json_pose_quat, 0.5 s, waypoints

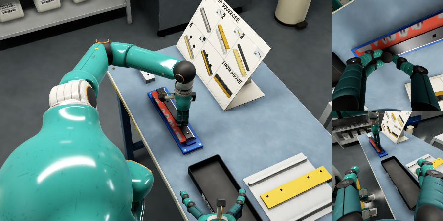R 335 -46 242, 24 86 -45, 96 -26 2, 126, tips 0 -75 146, 12 74 147, -12 74 147. L 363 350 70, 0 1 -100, 23 97 1, 16, tips 0 17 145, 12 -19 147, -12 -13 146. Base. Camera 114 -441 1120, 15 62 -77, 97 -23 1
{"right": {"position": [0.335, -0.046, 0.242], "rotation": [0.313, -0.674, -0.521, -0.420], "gripper": 0.126, "thumb": [0.000, -0.075, 0.146], "index": [0.012, 0.074, 0.147], "middle": [-0.012, 0.074, 0.147]}, "left": {"position": [0.363, 0.350, 0.070], "rotation": [0.001, 0.115, 0.993, 0.004], "gripper": 0.016, "thumb": [0.000, 0.017, 0.145], "index": [0.012, -0.019, 0.147], "middle": [-0.012, -0.013, 0.146]}, "base": [0.000, 0.000, 0.000]}

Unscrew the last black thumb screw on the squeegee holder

{"right": {"position": [0.335, -0.046, 0.243]}, "left": {"position": [0.360, 0.352, 0.071], "rotation": [-0.001, -0.284, 0.959, 0.007], "gripper": 0.001, "thumb": [0.000, -0.005, 0.134], "index": [0.012, 0.000, 0.139], "middle": [-0.012, 0.001, 0.139]}}
